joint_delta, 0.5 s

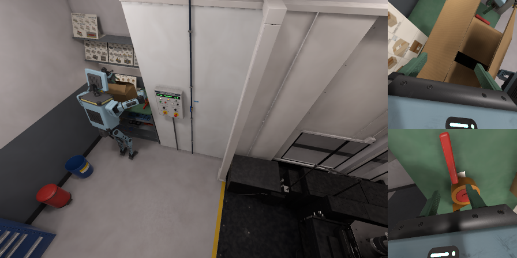R joints 107 45 -108 92 86 -65 -140, 548 -269 986, 22 4 -97, -14 99 1, 60. L joints 97 37 -48 87 92 -99 -14, 532 186 1260, 23 -47 -85, -90 -43 -1, 110. Torso joints 503. Base. Camera -1013 -1786 2589, 61 25 -75, 38 -92 0

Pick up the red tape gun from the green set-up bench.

R472492496491482522506500 L500500500499500500500500 B500500500
